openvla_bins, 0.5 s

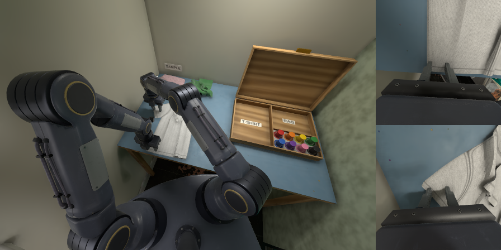R -194 -100 888, 0 54 84, 96 23 -14, 34. L -189 122 745, 0 54 84, 96 22 -14, 32. Base. Head -15 57. Camera 706, 0 -54 -84

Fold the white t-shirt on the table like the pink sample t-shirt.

133 129 127 128 128 128 28 133 129 127 128 128 128 25 128 128 128 128 128
